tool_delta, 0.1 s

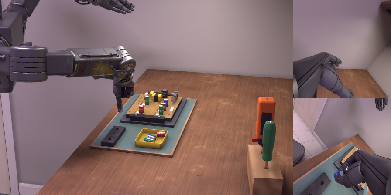R -87 560 1474, 0 100 0, 1 0 100, 4, tips 13 28 104, 13 51 105, 6 37 54, -8 33 49, -18 33 44. L -71 323 1933, 86 45 -25, -24 -7 -97, 81, tips 13 10 103, 18 -89 104, 3 -89 105, -11 -90 102, -24 -88 86. Camera 1480, 0 34 94, 100 0 0

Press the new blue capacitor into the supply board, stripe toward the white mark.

R489520492499500542496t501513496i502488496m500501499r500501499l500501499 L500500500500500500500
